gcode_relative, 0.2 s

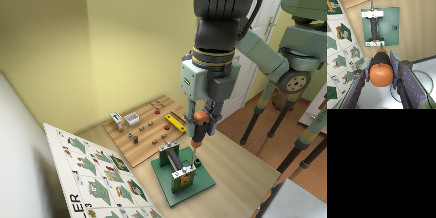R 747 199 284, 0 0 -100, -100 -6 0, 31. Base. Camera 895 415 532, -22 -75 -62, -96 29 -1

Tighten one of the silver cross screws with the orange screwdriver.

G91 G1 X0.4 Y-0.1 Z0.0 A0.2 B-0.4 C-0.4 S0.2
